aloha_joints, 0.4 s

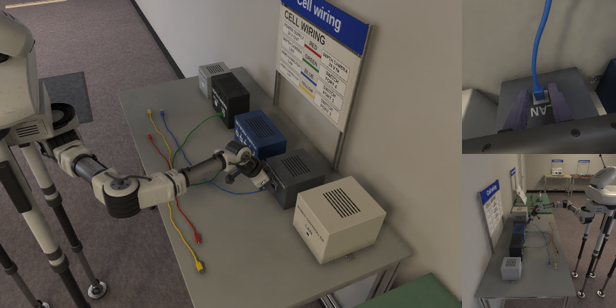R joints 74 95 -95 91 84 -55 21, 846 -262 59, 53 -1 -85, -1 100 -1, 30. Torso joints 616. Base. Camera 376 -1055 999, 29 70 -66, 92 -38 0
[1.283, 1.661, -1.653, 1.595, 1.458, -0.962, 0.367, 0.27, 0.616, 0.000, 0.000, 0.000]

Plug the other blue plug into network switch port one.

[1.373, 1.695, -1.569, 1.731, 1.560, -1.015, 0.238, 0.27, 0.616, 0.000, 0.000, 0.000]
